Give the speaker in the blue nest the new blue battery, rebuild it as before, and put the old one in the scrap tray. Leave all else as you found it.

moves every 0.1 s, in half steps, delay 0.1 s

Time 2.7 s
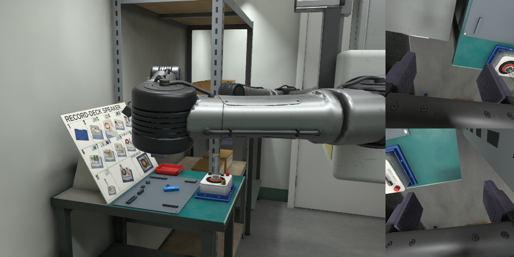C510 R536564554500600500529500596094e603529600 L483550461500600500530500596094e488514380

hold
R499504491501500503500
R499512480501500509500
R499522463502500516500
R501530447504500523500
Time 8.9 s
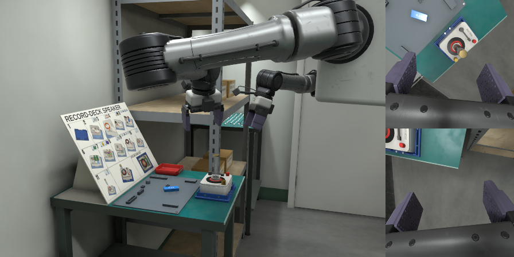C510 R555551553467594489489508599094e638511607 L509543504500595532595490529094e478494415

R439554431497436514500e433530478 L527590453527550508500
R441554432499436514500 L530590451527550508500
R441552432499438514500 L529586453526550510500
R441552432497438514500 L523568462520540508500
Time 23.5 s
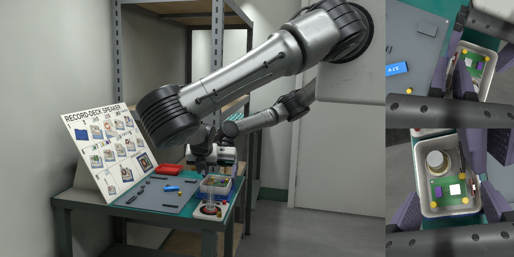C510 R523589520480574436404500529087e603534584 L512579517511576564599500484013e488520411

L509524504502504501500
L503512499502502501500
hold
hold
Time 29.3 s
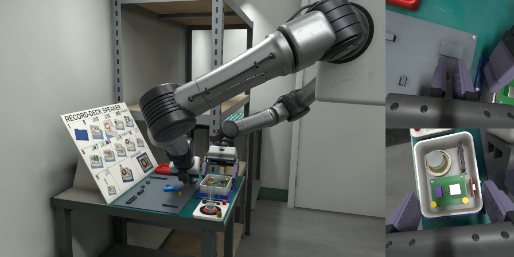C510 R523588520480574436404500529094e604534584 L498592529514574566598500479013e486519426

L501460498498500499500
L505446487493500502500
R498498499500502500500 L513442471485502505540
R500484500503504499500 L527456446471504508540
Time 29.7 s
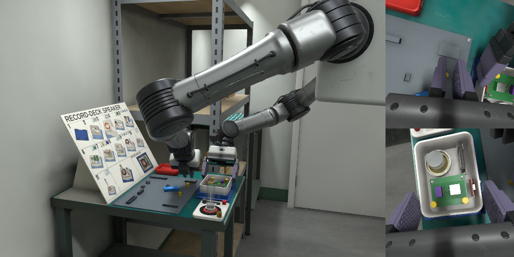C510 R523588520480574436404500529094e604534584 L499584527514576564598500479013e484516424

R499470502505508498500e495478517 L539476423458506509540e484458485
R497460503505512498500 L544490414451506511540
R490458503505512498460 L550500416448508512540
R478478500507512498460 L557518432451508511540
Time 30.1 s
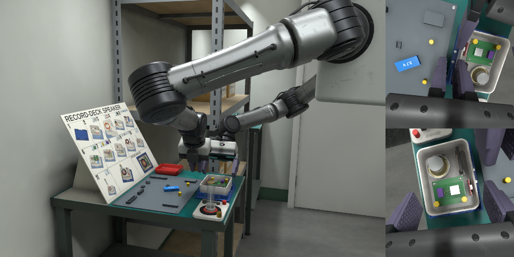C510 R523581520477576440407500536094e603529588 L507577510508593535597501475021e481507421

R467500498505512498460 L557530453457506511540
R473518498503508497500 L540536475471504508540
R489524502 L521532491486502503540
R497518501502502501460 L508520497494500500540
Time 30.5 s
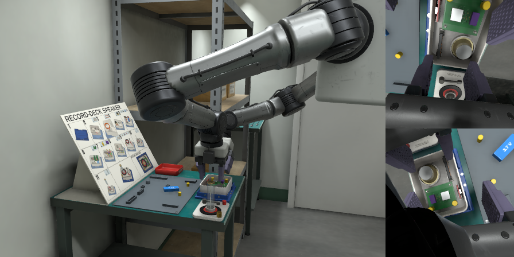C510 R517581520475579444409501542086e599529585 L517583502502599511596501471053e481509428

R500506500499500502460 L503508499498500499532
R500502500500500500460
R500502500500500500460
R501500498500500500463
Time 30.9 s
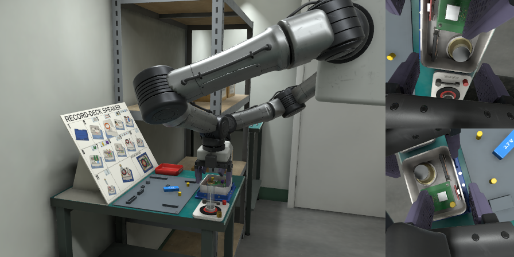C510 R517584520474579444409500542050e599530585 L518585501502600508596500471089e482510429

hold
hold
hold
hold
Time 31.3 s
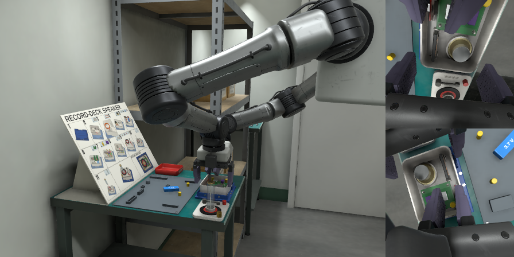C510 R517584520474579444409500542013e599530585 L518585501503600508596500471094e482510429

R499506502 L500508500
R499514502 L500516500
R500516500 L500522500e502506507
R500514500 L500520500
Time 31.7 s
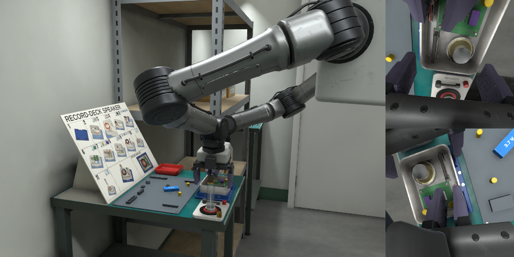C510 R517585520474579444409500542013e599531584 L518588501503600508596500471094e482511430

L499512502
R500502500
hold
R500500500500500500487 L500500500500500500486
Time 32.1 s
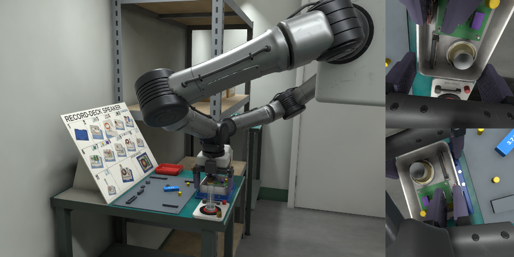C510 R517587520474579444409500542013e599532584 L518590501503600508596500471094e483512430

hold
hold
hold
hold
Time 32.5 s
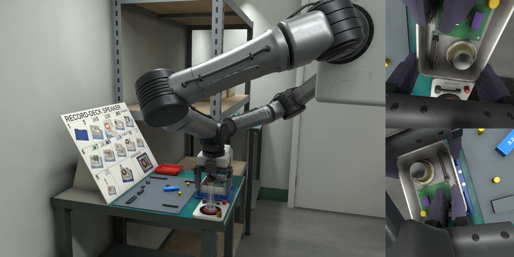C510 R517587520474579444409500542008e599532584 L518590501503600508596500471087e483512430

hold
hold
L500500500500500500504
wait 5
R500494500 L500506500
R500490500 L500512500
R500484500
R502488501 L500514500
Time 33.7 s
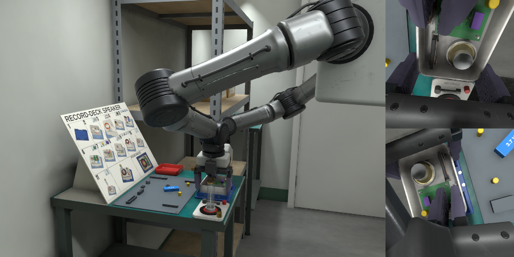C510 R517585520474579444409500543008e599531584 L518590501503600508596500471087e483512430

R502494501
hold
hold
R502482505500502500500
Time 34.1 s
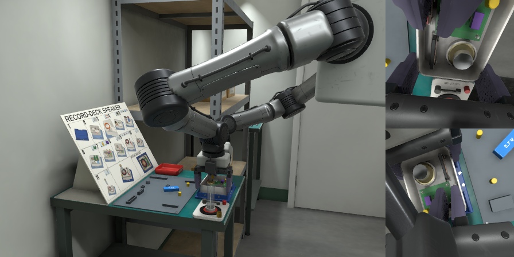C510 R517584520474579444409500542008e599530584 L518590501503600508596500471087e483512430

R504466512500508500500
R508474540500530500500
R514496563500550500500
R518526569500554500500e562508522
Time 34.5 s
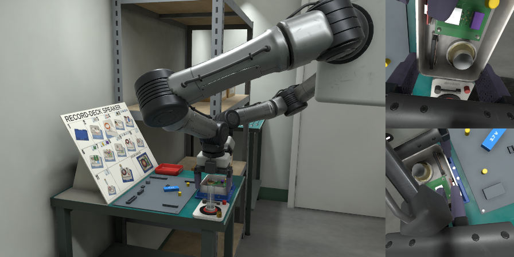C510 R518580526465579449417500556008e603529588 L518590501503600508596500471087e483512430

R515548560500546500500
R508556535500528500500
R503552514
R499536502
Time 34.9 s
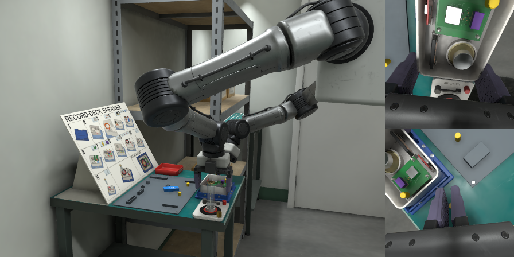C510 R520591536453579460436500577008e614533589 L518590501503600508596500471087e483512430

R500520500
R502508501
R502502501
R502502501
hold
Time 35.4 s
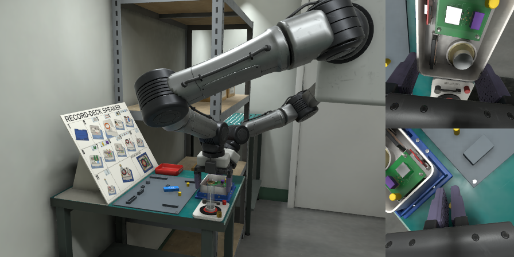C510 R520593536453579460436500577008e613534588 L518590501503600509596500471087e483512430

R502502501500500500510
R502502501500500500505
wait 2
R500498500
R500480500
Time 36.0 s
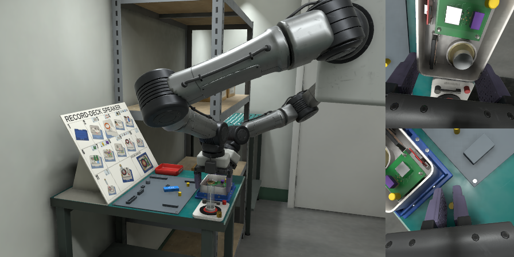C510 R521594536453579460436500577013e614535588 L518590501503600509596500471087e483512430

R502460501
R505444493501502496500
R508438480504504495500
R514454452508508490500
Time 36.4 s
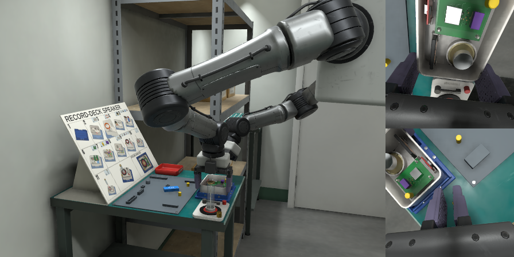C510 R521584535453580462437500577013e614532590 L518590501503600509596500471087e483512430

R523478430510512485500
R525498426510514485500
R521510440510512487500
R514522465505506491500
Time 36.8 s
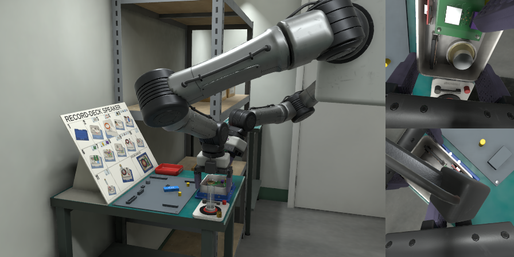C510 R525580521458586472444500583013e609535586 L518590501503600509596500471087e483512430

R508526486503502497500
R504518500
hold
R500502500
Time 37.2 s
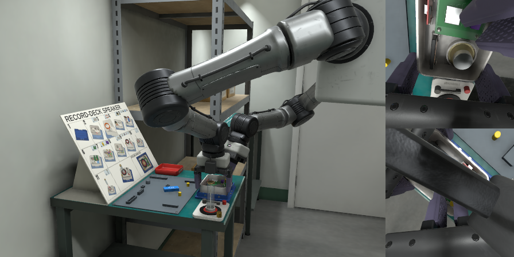C510 R527584518460588475446500584013e607538582 L518590501503600509596500471087e483512430

hold
hold
hold
R501506503
R500512504
